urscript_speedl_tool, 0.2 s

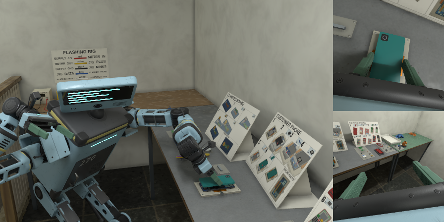R -363 369 971, 82 30 -48, -38 -35 -86, 110. L 200 690 1242, 60 79 13, 19 1 -98, 67. Base. Camera 1540, -1 29 96, 100 3 0

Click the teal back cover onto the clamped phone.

speedl(in_tool([0.000, 0.000, 0.000, 0.00, 0.00, 0.00]), a=5) # right
rq_move(0) # right
speedl(in_tool([-0.020, 0.008, 0.024, -0.01, 0.02, -0.01]), a=5) # left
rq_move(124) # left
set_base([0.000, 0.000, 0.00])
